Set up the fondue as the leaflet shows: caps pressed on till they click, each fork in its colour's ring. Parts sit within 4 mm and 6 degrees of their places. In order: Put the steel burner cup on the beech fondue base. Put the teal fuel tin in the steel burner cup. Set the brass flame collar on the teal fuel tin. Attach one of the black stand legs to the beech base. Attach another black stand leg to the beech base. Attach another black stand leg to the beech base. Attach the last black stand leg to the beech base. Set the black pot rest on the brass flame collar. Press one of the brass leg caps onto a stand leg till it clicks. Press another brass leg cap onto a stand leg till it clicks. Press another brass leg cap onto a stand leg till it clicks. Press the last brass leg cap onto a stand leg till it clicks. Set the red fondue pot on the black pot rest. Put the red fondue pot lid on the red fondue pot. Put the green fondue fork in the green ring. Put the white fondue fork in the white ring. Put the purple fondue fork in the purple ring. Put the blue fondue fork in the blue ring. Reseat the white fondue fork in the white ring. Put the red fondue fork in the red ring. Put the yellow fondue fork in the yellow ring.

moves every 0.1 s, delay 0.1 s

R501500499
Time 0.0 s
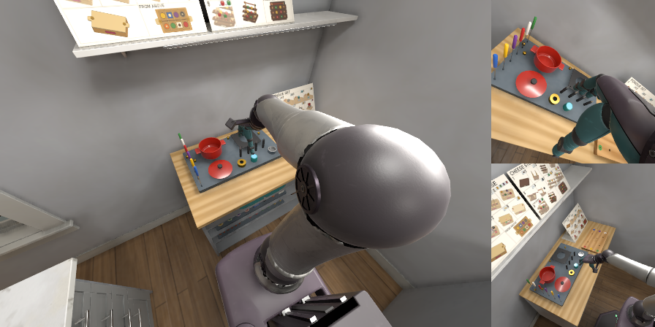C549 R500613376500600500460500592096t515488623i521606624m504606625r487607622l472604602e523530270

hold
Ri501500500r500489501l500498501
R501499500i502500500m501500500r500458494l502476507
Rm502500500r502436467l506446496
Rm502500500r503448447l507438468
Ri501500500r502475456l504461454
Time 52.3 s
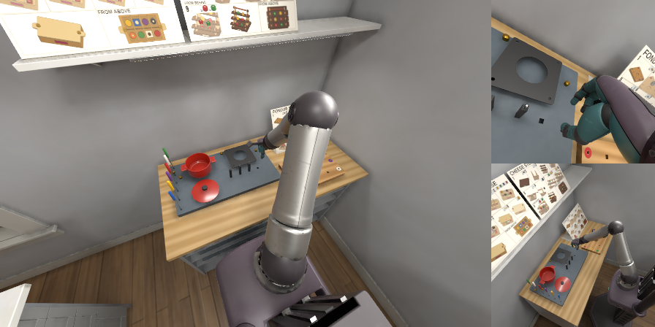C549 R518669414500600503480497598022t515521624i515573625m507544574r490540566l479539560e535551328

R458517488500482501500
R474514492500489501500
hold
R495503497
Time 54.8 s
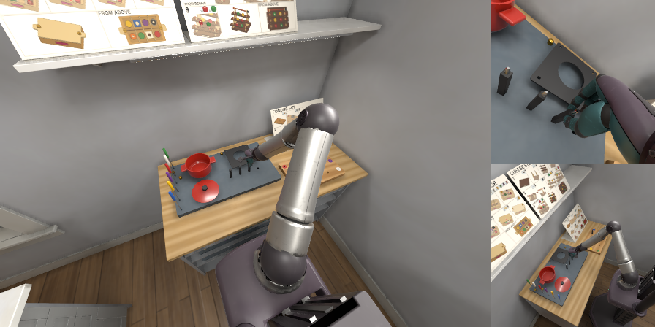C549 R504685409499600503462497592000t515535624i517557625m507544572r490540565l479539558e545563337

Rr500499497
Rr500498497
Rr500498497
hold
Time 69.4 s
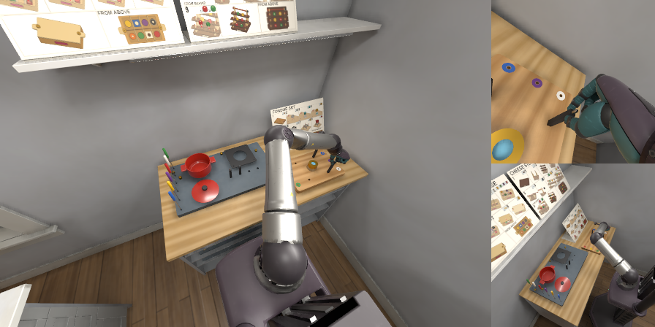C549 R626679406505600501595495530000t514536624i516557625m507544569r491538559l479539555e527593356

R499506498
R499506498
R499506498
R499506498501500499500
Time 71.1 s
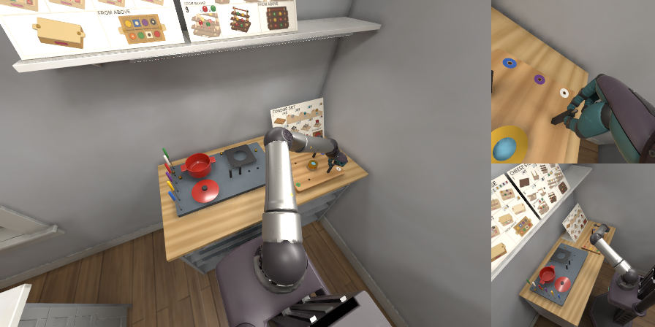C549 R626683406506600503595493530002t514534624i517558626m507544569r491538559l479539555e527595357

R464466498500488500500t501488500i499514499r500501503l500500503
R447471498500482500500i499510500m500500502
R436478498499478500500m500500502r499502504l500500503e480442471
R430484498499476501500m500500503e486442467
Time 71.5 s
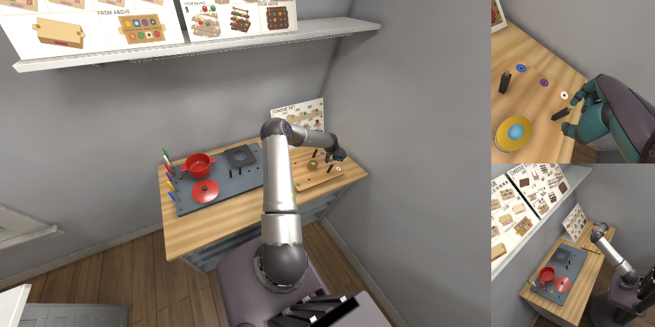C549 R617672406506600504592493540021t515522624i515572625m507544571r491538562l479539557e522581352

R428489498499475501500t500500501e493446464
R427492498499474501500r500501501e502449462
R427494498499474500500r500501501e508454462
R427495498499474500500
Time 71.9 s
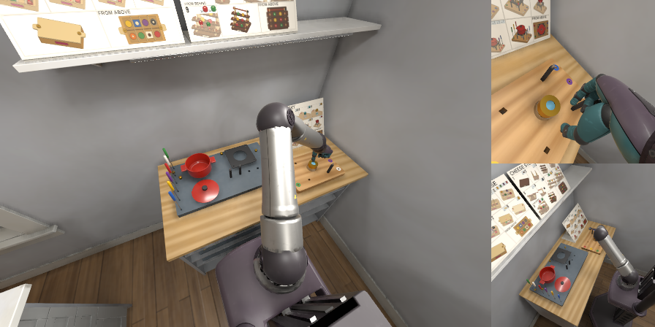C549 R595668406504600504578494563022t515521624i515572626m507544574r490540565l479539559e519563341

R427496498500475500500
R427497498500475501500
R427498498500475501500
R427498498499474501500
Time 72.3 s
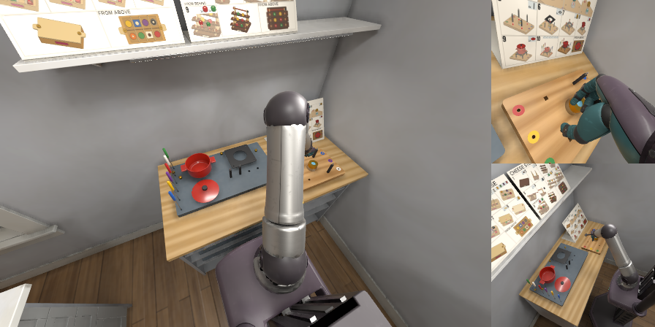C549 R572667406504600504557494582022t515521625i515572626m507544574r490540566l479539560e523552331

R427499498499474501500
R427500498499474501500
R428500499500474501500
R428501498500475501500
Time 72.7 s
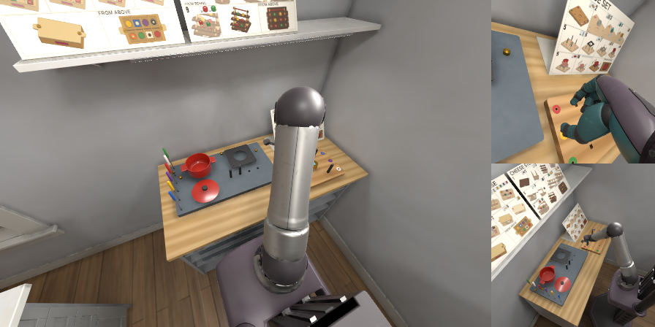C549 R549667405502600504532496595022t515521625i515572626m507544574r490540566l479539560e527547324

R428501499500475500500
R427503498499475501500
R427504498499474501500
R428505498499474501500
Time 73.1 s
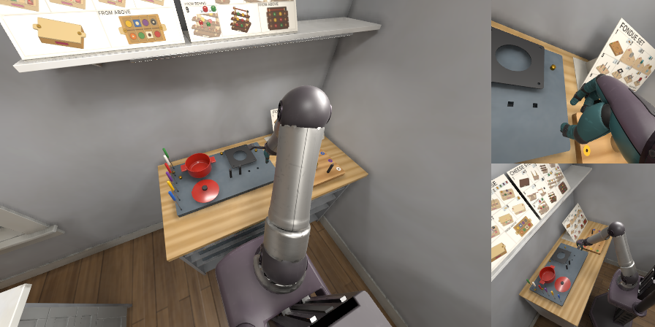C549 R525668405501600504504496600022t515521625i515572626m507544574r490540566l479539560e528546323

R430507498500475501500
R432510498500476501500
R442515498500480501500
R455516499500484500500
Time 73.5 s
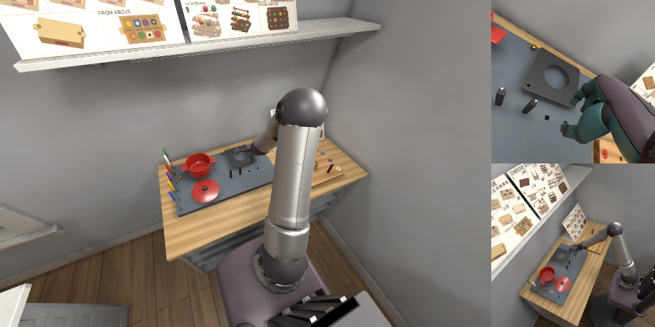C549 R503670405499600503477497597022t515521625i515572626m507544574r490540566l479539560e528549327

R472513499500490500500
R486507499
hold
hold
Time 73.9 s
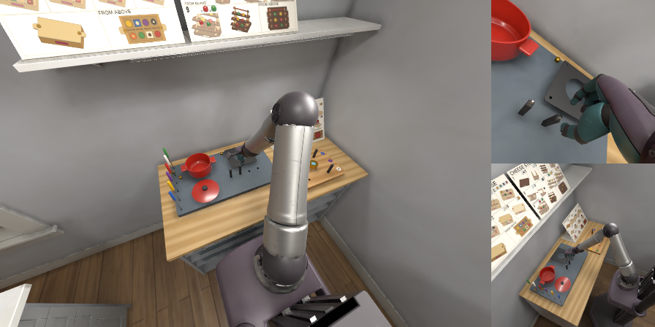C549 R491675405499600503463497593022t515521625i515572626m507544574r490540566l479539560e527553331

hold
R501500499
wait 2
R501500499
R502500500
hold
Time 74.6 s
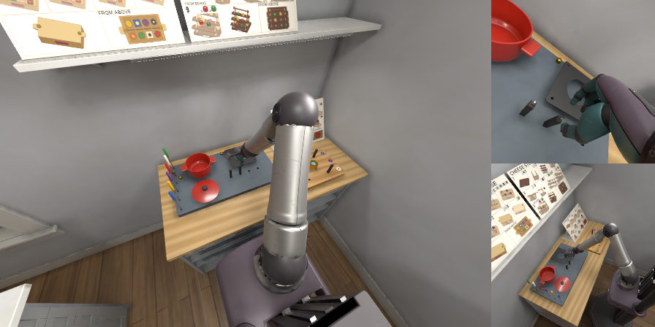C549 R491675405499600503463497593022t515521625i515572626m507544574r490540566l479539560e527553332

hold
hold
hold
R500499495
R500498492500499501500
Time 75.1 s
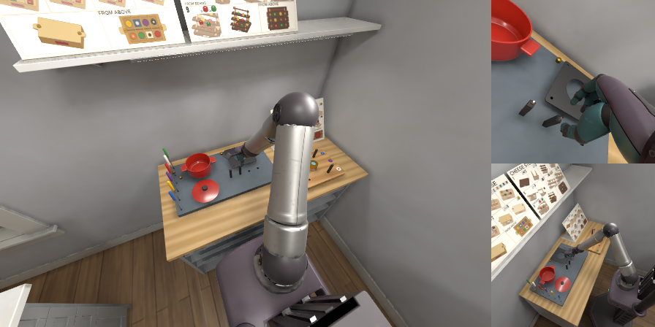C549 R491675405499600503463497593022t515521625i515572626m507544574r490540566l479539560e528553332

R499498492
R500498495
hold
hold
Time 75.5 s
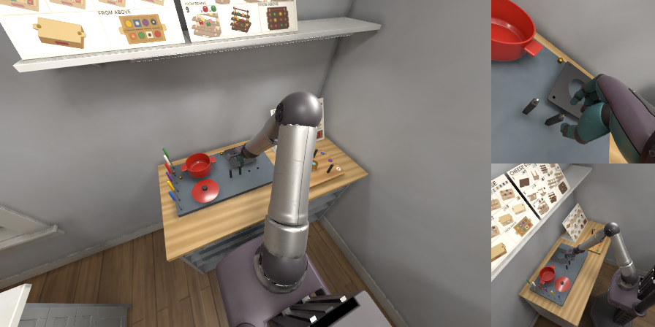C549 R491675403498600503462497592022t515521625i515572626m507544574r490540566l479539560e529553331

R500510499500500499500t500506500i500494500
R500520499
R500527499t500506500i500494500
R500526499t500506500i500494500e509520518
R501518499501500500500t500505500i500494500e509515513
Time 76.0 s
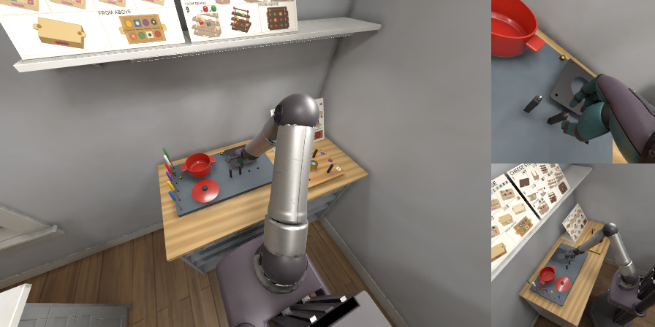C549 R491680403499600502462498592013t515527625i515567626m507544574r490540566l479539560e529556334

R501510499t500505500i500494500
Rt500505500i501494500
Rt500505500i501494500
Rt500506500i501494500
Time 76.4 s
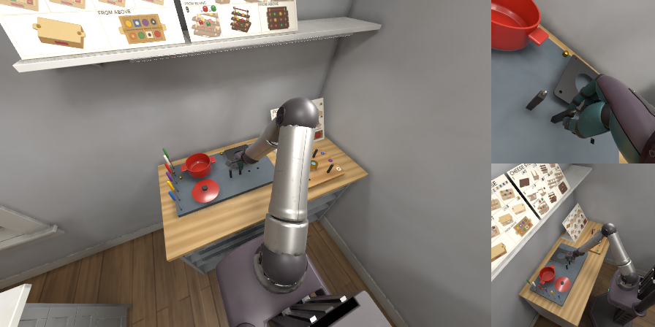C549 R491684403499600503462497592004t515533625i516560626m507544574r490540566l479539560e531559337

Rt500505498i500495498
Rt501513495i502487494m500500498r500500498l500501498
Rt502521491i504479490m500500497r500500497l501500497
Rt503523491i504478490l501500497
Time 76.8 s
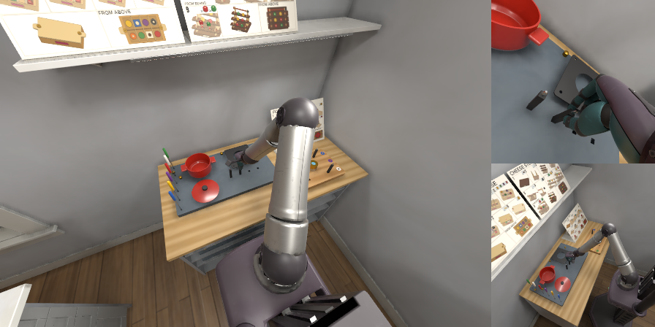C549 R491685403499600503462497592001t515535625i516557626m507544574r490540566l479539559e531559338

Rm500500497r500500497l501500497
Rm500500497r500500497
Rm500500497l500500498
Ri502478490m500500497r500500497l500500498
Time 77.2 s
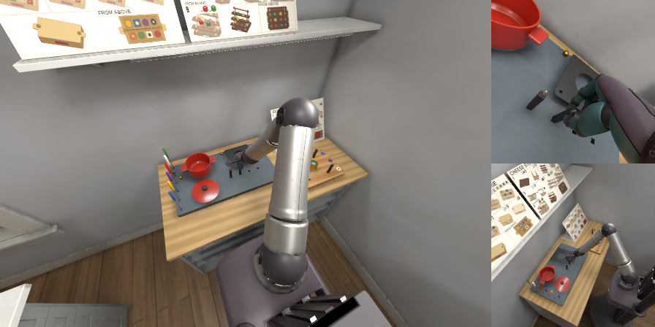C549 R491685403499600503462497592000t515536624i518557625m507544570r490540561l479539555e531559337

hold
Rm500500497r500501497l500501498
R499498499
Rm500500497l500501498
hold
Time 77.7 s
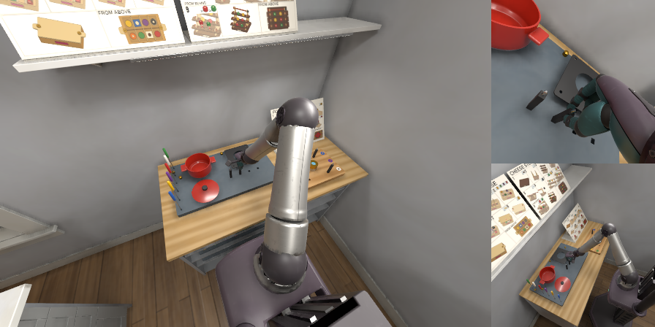C549 R491685403499600503462497592000t515536624i518557625m507544566r490541558l479540553e531559337

Rt503522491m500501498r500501499l500501499
hold
hold
Rr500498501
Rl500501500
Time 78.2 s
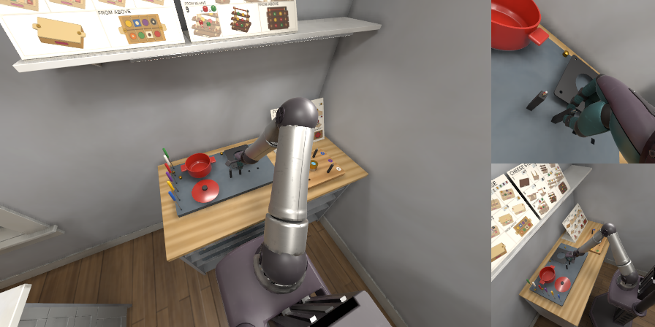C549 R490685403499600503462497592000t516536624i518557625m507545563r490541557l478541551e531559337

Rr499498501
Rr500498501
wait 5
R500490499
R500482499
R501474499
